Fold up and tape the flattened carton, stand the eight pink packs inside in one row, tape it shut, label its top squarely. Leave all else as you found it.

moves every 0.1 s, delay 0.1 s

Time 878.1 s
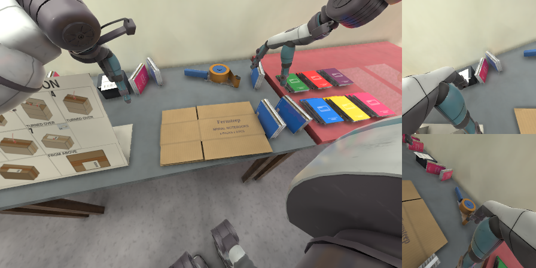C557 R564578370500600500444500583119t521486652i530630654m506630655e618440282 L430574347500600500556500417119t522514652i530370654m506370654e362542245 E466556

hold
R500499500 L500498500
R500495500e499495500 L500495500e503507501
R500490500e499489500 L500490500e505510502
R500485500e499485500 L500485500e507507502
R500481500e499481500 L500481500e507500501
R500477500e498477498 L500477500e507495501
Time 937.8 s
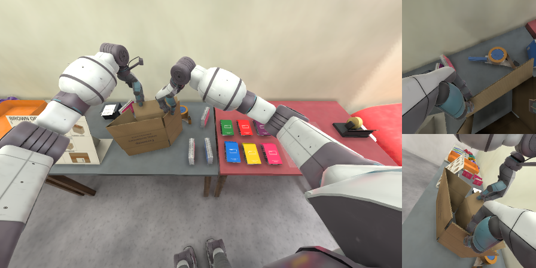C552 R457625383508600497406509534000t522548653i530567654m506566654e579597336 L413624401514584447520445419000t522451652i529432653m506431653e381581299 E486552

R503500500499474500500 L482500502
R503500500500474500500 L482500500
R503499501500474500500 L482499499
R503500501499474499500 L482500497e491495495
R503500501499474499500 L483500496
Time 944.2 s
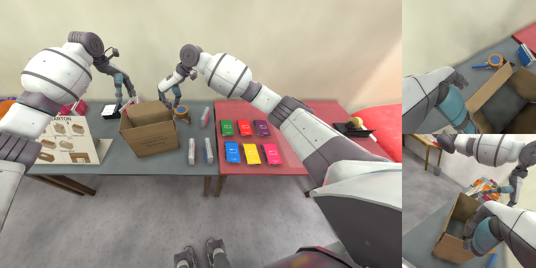C552 R460615385497600494400496493004t522542653i530566654m506567654e581590339 L400611398510591460498460408119t521516651i530370653m506369655e368579289 E486552

R507502503493520511500t499502501e527514483 L501499487515519492500i500501501
R507502503494519511500 L501498487515519491500
R507504503494519511500t500505500 L500498488515519491500
R507505503494519511500t500505500 L499499488515519492500
R506505503493519511500t501508497i500495498m500498499 L500499488515519492500e491513476
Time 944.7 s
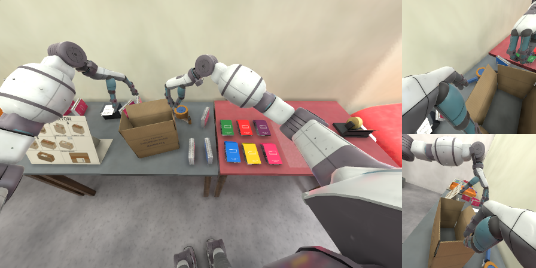C552 R463615387472595488408477533000t521548653i530565654m506564654e597600328 L401610392513598485457492410119t521514652i530371653m506370655e359589271 E486552

R507505503493519510500t502516494i499489496m500495498 L500499487514519492500
R506505503494520511500t502517493i499487495m500494497 L500500487514519492500
R506507502494520511500t501509497i499493497m500498499 L499501488515519492500
R506507501494519510500t501500500i500498500m500501501 L499500488515519492500
R506507502494519510500t500499500i500499500m500502501 L499499489514519492500
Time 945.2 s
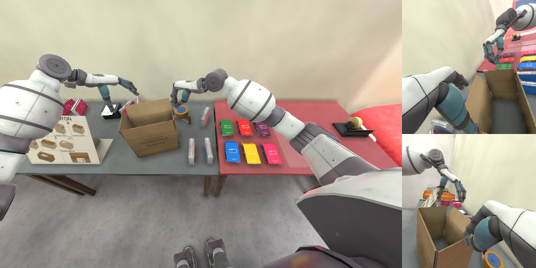C552 R465617388452587490429468563000t521551652i530564654m506561653e604607319 L401609387523597503432519429119t521514652i530371653m506370655e357595263 E486552

R506508502494519510500 L499500489514520492500
R505509501494519511500 L500502489514520492500
R504506501495515508500 L500500491511515494500
R501504500498508504500 L500500496505508497500
R500500501
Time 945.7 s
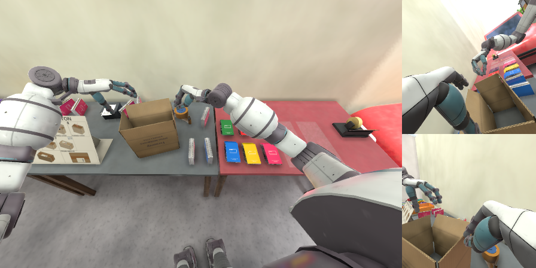C552 R468620389435576500460466585000t520549653i530564655m506563654e605621306 L402608382540590518418544464119t521514652i530371653m506370655e360603260 E486552

hold
Rt501502499
hold
R499503500i500498499 L500504499500499500500
R499521503500498500500t501503500 L502522495500498500500
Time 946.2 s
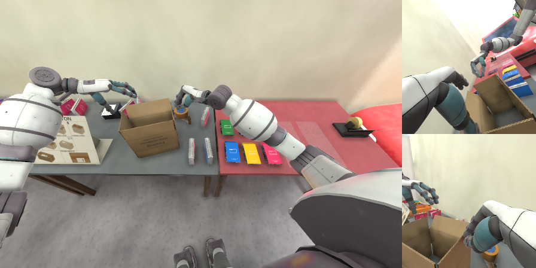C552 R468620390435576501461466585000t521549652i530564655m506563654e605621305 L402608382540590517417544465119t521514652i530371653m506370655e360603261 E486552

R497539505499497500500 L504539493499496500500
R490538502 L512538498
R480523497500499500500 L520522505
R472509495 L528511507501502500500e509505508
R468505495 L530509506500503500500
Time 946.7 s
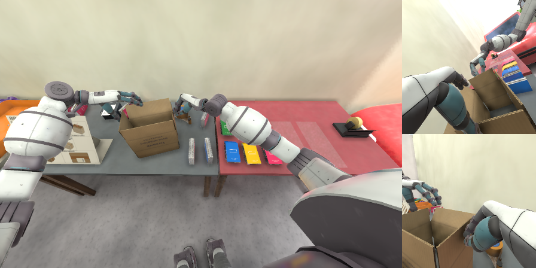C552 R463633390435576498458466584000t521549653i530564654m506563654e602624304 L407622381540590518419544461119t521515651i530371653m506370655e363609256 E486552

R466506494 L531513507500504500500t501497501
R468510491 L529519507500504499500t502493502
R477514483t501502499 L523522506500504500500t502490504
R486515476t502505499i500496499m500499500 L518522505499503502500t502488504
R493514476t503514495i499490496m500496499 L515521504498502506500t502486505
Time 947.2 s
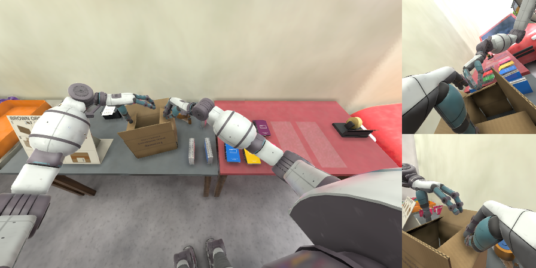C552 R449637386435576498458466584000t520550653i530564654m506563653e589631304 L420629384539591515416542466119t521522649i530371653m506370655e368612262 E486552

R497511482t504522491i499485493m501493497 L513520503496501510500t502486505
R500505491 L511518504495501513500t503487504
R503498498i499486494 L509517504494500515500t502490503
R510486503 L507516503494500516500
R517473504t504518493m500495498 L506515502494500515500t501495502
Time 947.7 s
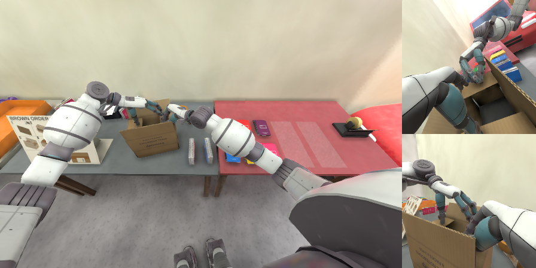C552 R448640379435576499458466584000t520553652i531563654m506562653e589635299 L425638386519598507408520466119t522511653i530371653m506370655e370609269 E486552

R521462499t502506497i499498498m499505500 L504511501496500510500
R520454493t501482501i501515501m499521503 L503508500498500505500t500498500m500499500
R518449488t501472502i502530501m499533502 Lt500499500
R515452487t501472503i501530502m500527501 Lt501500500
R510470492t500479500i499521500m500517499e512487508 Lt501501500
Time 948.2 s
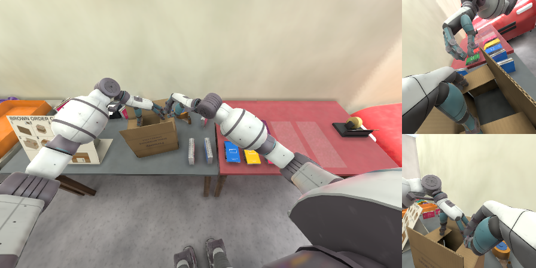C552 R458617376435576499459466584030t521534653i532583655m505586656e599627303 L426642386503600501406503465118t522509653i530371653m505371655e371606273 E486552

R504489497e506493505 Lt501502500
Rt500494499 Lt501503500
Rt500498500 Lt501503499m501498500
Ri500499500 Lt501503499
Rm500499500 Lt501503499
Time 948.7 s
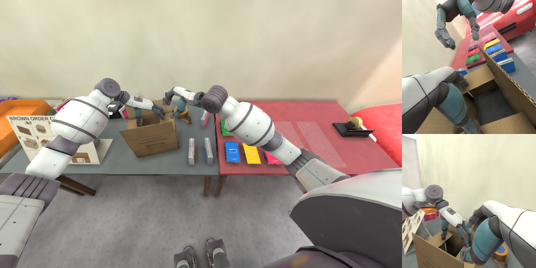C552 R460612374435576498458466584057t521519653i530597655m505597655e600625304 L426642386503600501406503465119t521511653i530371653m505370655e371606273 E486552

R493503491503502498500 L499503500t501506497i500498499m501496498
R480508473507507496500 L499504500t501510494i500494497m501492496
R469512458510510494500 L498505499499501501500t500517490i500491495m500488493
R465512453512511493500 L497505499t500518488i500489493m500487492
R466511454512512493500 L498504500500501501500t500518489i500489492m500486490
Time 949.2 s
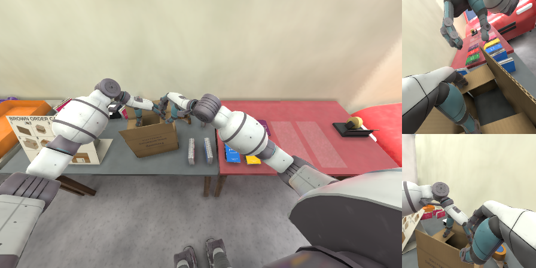C552 R453615365439579510463461585057t521519653i530596655m505596655e592634298 L426643386502600501406503465119t522519648i530366651m507364651e371606273 E486552

R467513454512512493500 L499504500t502518490i500488492m500485489
R467513455512512493500e448532461 L499504500499501501500t502517489i500488491m499485486
R466514455511511493500e450526460 L498504500t500511493i500490492m499490491
R468517461510510494500e458521463 L499506500500501500500t503505495i500492493m499499499
R473521472507507496500 L499507500500501500500t499503496i500496497m500501502
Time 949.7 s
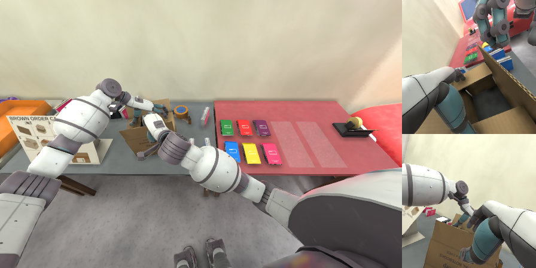C552 R437621344454580538476448582056t521519653i530596655m505596655e566651279 L425644386501600500406501467119t524545632i530349639m506342633e371605274 E486552

R479525484504504498500 L499510500499501501500t498495502i500500501m500505505
R483526495 L499510501t498493503
R486520504 L500510501499500501500
R489508515e494497510 L499510500
R492497523 Lt499494504
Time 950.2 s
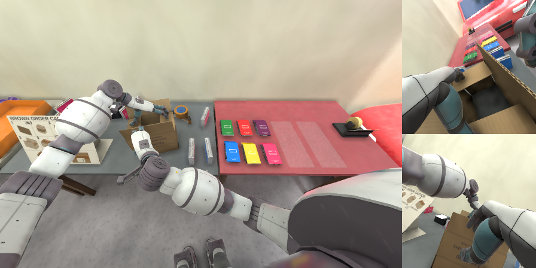C552 R426633338460579546480443579056t521519653i530596655m505596655e555656270 L425646386500600500405500467119t522544631i530347637m505343636e372606275 E486552

R494495526 Lt499495505
R494499525498500499500 Lt499495505
R494504525 Lt499497502i500503501m501504501
R493509524498500500500m501501500e496495515 Lt500491506i500507503m501506502
R493515523497499500500m501503500 Lt501485510i500510505m501509504
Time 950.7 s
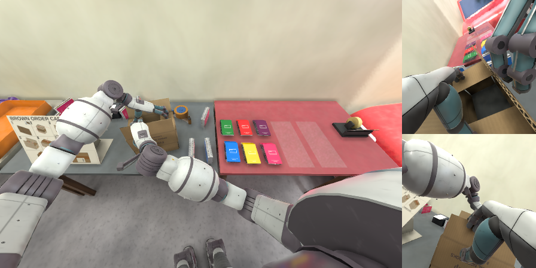C552 R423632349460580546479444580056t521519653i530596655m505594654e552653276 L425647387500600500405500467119t520543632i530348638m504343636e372606275 E486552

R494520522497499499500 Lt502485510i500509505
R496523519497500499500
R497526515496500499500m499504502 Lt503490506i500503501
R497527513 L500505501t503495504i501500500m501500500
R498522509497500500500 L500497501t502499501i501498499m501498500
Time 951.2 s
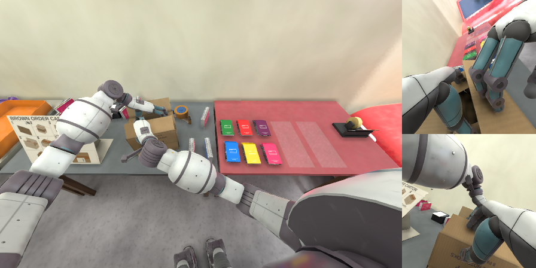C552 R421640358461581543478446582057t521519653i530596655m507597653e551652280 L425647386499600500405499468119t519534637i529355641m505351640e372606275 E486552

Rm499501502 L500483501t502501500i501496498e494491501
R500505503 L501470501t502502499i500496498m500497499
L500464501t501504499i500494497m500496499
Rm499500501 L500472500t501503499
Rm499499501 L499486500
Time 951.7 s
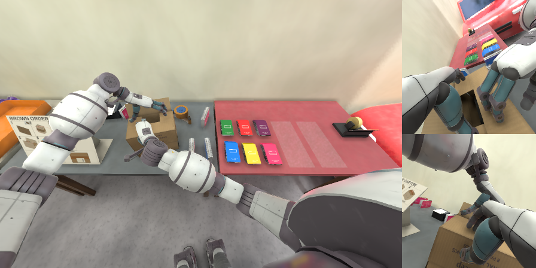C552 R420644360461582542479448582058t521519653i530596655m506598655e551652279 L425636386499600500405499468119t521536637i530350639m506348639e370601276 E486552

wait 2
Rm499498500
Rm499498500 L500501501
Rm499498500
L500502501
Rm500497500
